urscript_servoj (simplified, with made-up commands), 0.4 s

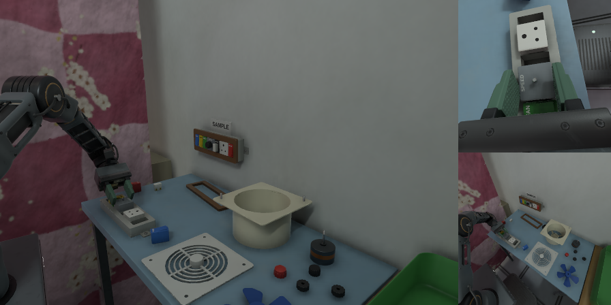R joints -54 55 77 -33 92 -30, 402 294 864, 10 -80 -59, -99 -12 0, 44. Torso joints 462. Base. Camera 207 -607 1242, 52 81 -27, 84 -55 -1
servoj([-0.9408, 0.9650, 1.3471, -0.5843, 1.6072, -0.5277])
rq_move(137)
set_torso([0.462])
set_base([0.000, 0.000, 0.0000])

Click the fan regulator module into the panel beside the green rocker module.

servoj([-0.9386, 1.0078, 1.3374, -0.5818, 1.5797, -0.5149])
rq_move(164)
set_base([0.000, 0.000, 0.0003])
